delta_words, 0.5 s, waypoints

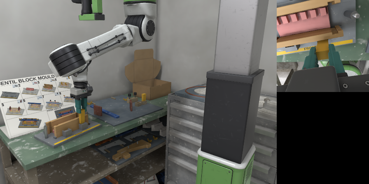R -292 394 1077, -5 100 3, 60 0 80, 25. Base. Camera 515, 0 27 96, 100 0 0

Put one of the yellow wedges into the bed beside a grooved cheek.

R left 1 down 26 away 1 tipaway 0 close 24 B500500500
